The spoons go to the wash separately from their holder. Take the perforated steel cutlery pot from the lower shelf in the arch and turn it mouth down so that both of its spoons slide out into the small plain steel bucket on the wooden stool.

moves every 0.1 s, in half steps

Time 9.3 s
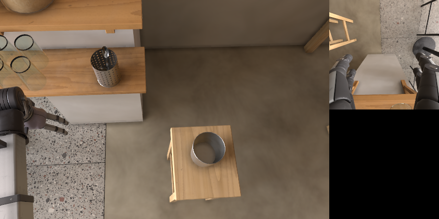C568 R404730322500600500400500494126t518426647i518574647m482574647r482426647e410669297

hold
R504500501501504504500
R509500503500508513500
R520496505500516525500
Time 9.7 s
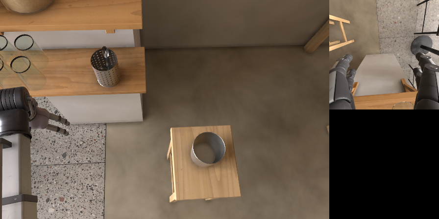C568 R405730322493600500400493499126t518426647i518574647m482574647r482426647e413669297

R529492508500524536500
R537482509501532545500
R542472508501538551500
R544460507499540552500
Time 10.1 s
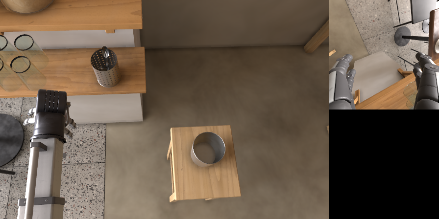C568 R413725324460592506411460523126t518426647i518574647m482574647r482426647e435669296

R546452508498540554500
R544444509499540552500
R544438507499542551500
R544432507499542551500
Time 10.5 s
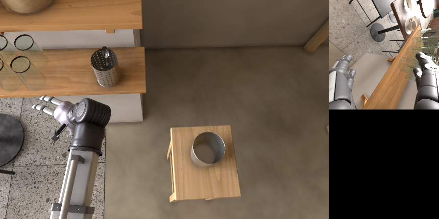C568 R422712326432570523445431547126t518426647i518574647m482574647r482426647e459669289

R545426509499542552500
R545424511497542552500
R543426511496544549500
R540428514496546547500
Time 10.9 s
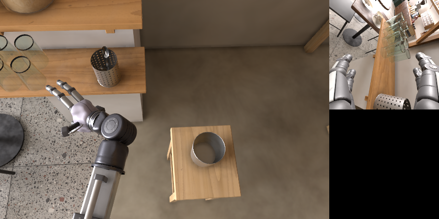C568 R432695329422542546493420560126t518426647i518574647m482574647r482426647e473669278

R537428515496546547500
R536432517496546547500
R536434519496546547500
R536434519497546550500
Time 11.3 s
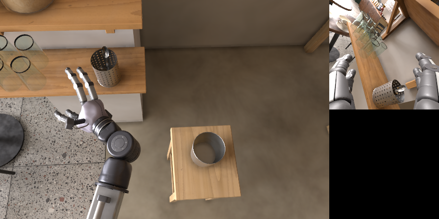C568 R439681333430520568535427558126t518426647i518574647m482574647r482426647e476669267

R536432517499546552500
R537434515501542553500
R538436513502540554500
R538438511504536554500
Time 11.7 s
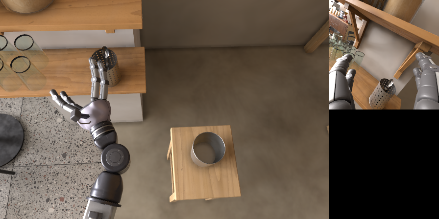C568 R450665338455494589581455537126t518426647i518574647m482574647r482426647e472669259

R540440512508536556500
R540450514507532553500
R537460515506526551500
R529472514505520540500
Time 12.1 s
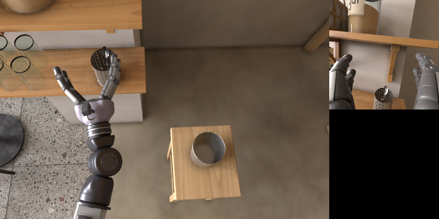C568 R459655341482477596598490516126t518426647i518574647m482574647r482426647e466669257

R521482512505514529500
R513490506502508518500
R505494504502504507500
hold
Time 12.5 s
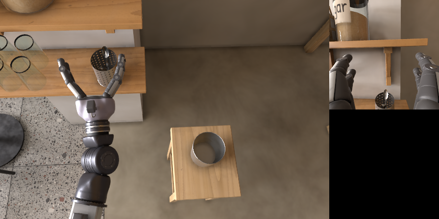C568 R461653342489474596599500511126t518426647i518574647m482574647r482426647e464669259

hold
hold
R500502500
R500510500e500510500
R501520498e500520500
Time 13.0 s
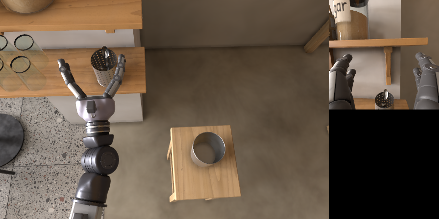C568 R461654342489474596599500511126t518426647i518574647m482574647r482426647e464669259

R500528500e500528500
R500536500e500536500
R500544500e500542500
R500552500e501544498
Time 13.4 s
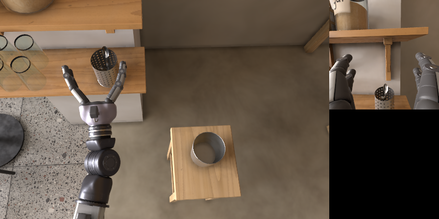C568 R461663342489474596599500511126t518426647i518574647m482574647r482426647e464677259

R500556500e501544498
R500554500e501544498
R500550500e500542500
R500548500e500544500
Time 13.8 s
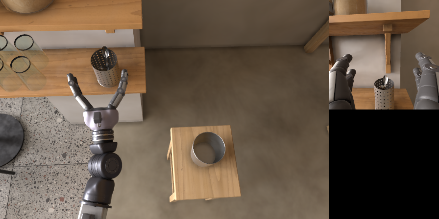C568 R461672342489476596599500511126t518426647i518574647m482574647r482426647e464687258

R500550500e500544500
R500550500e500542500
R500550500e500542500
R500548500e500542500
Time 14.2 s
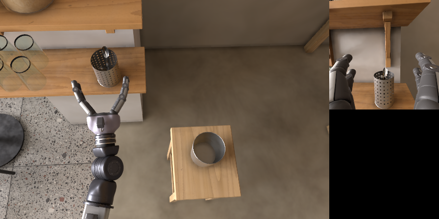C568 R461684342489476596599500511126t518426647i518574647m482574647r482426647e464697258

R500548500e500544500
R500548500e500544500
R500548500e500544500
R500550500e500542500
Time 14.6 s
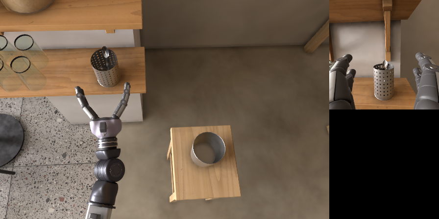C568 R461694342489476596599500511126t518426647i518574647m482574647r482426647e464707258

R500550500e500544500
R500548500e500544500
R500548500e500544500
R500550500e500544500
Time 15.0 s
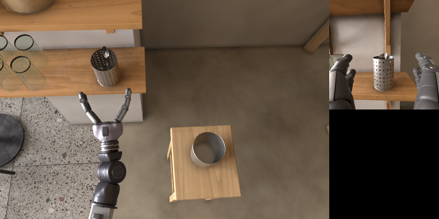C568 R461704342489476596599500511126t518426647i518574647m482574647r482426647e464717258

R500550500e500542500
R500548500e500542500
R500548500e500544500
R500542500e499544502
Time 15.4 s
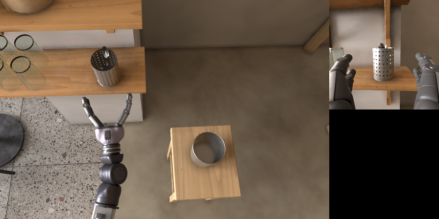C568 R461713342489476596599500511126t518426647i518574647m482574647r482426647e464727258

R500534500e499540502
R500524500e499528502
R500510500e500512500
hold
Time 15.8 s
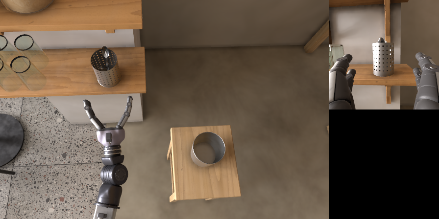C568 R461718342489474596599500511126t518426647i518574647m482574647r482426647e464733259

hold
R495500513t500503500i500498500m500498500r500502500
R492502529t500507502i500490503m500490503r500510503
R489502545t500502500i500498500m500498500r500502500
R489500551t500504501i500494502m500494502r500506502
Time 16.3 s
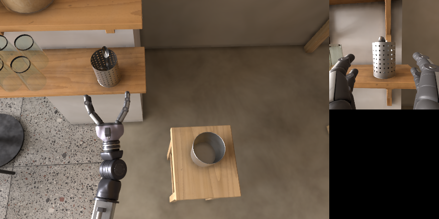C568 R460718348489474596599500511121t518431648i518568648m482568648r482432648e463733264

R488502547t500511502i500484503m500484503r500516503
R490502535t500501500i500499500m500499500r500501500
R496500518500500500500t500504501i500493501m500493501r500507501
Rt500493498i500510497m500510497r500489497
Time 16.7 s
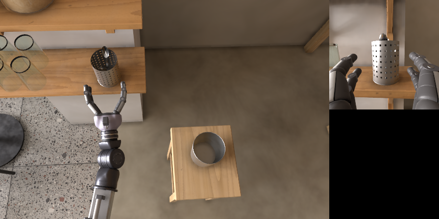C568 R458718356489475596599500511110t518435649i518562650m482562650r482438650e461733272

hold
hold
R499500515t500504499i500501498m500501498r500499498
R497500533t500509499i500497499m500497499r500503499
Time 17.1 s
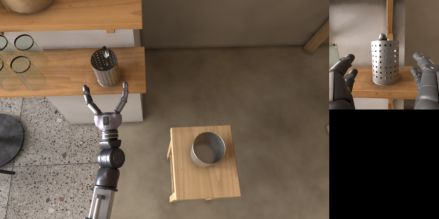C568 R458718357489474596599500511120t518432647i518568647m482568647r482431647e461733273

R495502551
R493502561t500503500i500495500m500496500r500504500
R493500563i500495500m500495500r500505500
R493500557i500495500m500495500r500505500
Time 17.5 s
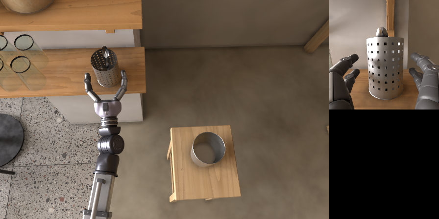C568 R457718368489475596599500511108t518439647i518563647m482564647r482435647e461733285

R495500545t500501500i500495500m500495500r500504500
R494500534t500502500i500495500m500495500r500504500
R498500518t500503500i500495500m500495500r500505500
R500500506t500503500i500495500m500495500r500505500
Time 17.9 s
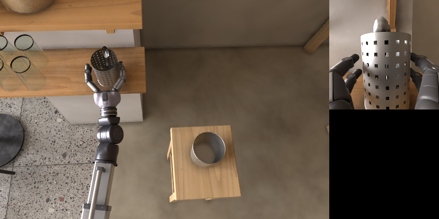C568 R456718377489475596599500511099t518441647i518556647m482557647r482442647e460733293

Rt500503500i500495500m500495500r500505500
Rt500503500i500495500m500495500r500505500
Rt500503500i500500501m500495500r500505500
Rt500504500i500501500m500495500r500505500
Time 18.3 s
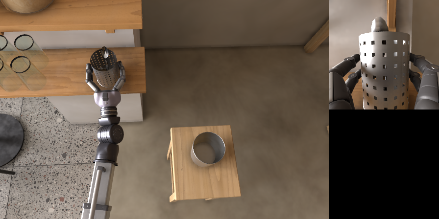C568 R456718377489475596599500511092t518444647i518553647m482552647r482447647e460733293

Rt500504500m500495500r500505500
Rt500504500m500495500r500505500
Rt500504500m500500501r500505500
Rt500499500m500501500r500505500
Rt500504500i500493500m500492500r500506500
